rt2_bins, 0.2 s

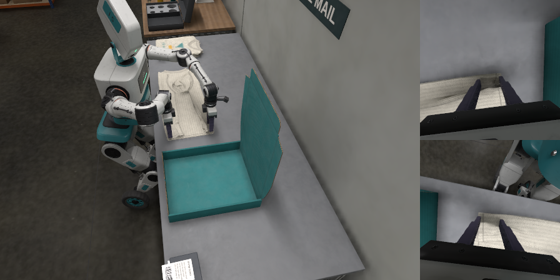R 279 -154 33, 0 0 -100, -28 96 0, 54. L 509 -92 34, 0 0 -100, 25 -97 0, 54. Base. Camera 557 -1228 1181, -3 67 -75, 100 5 1

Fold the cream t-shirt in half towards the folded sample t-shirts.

0 128 128 127 128 128 128 147 128 129 127 128 128 128 148 128 128 128
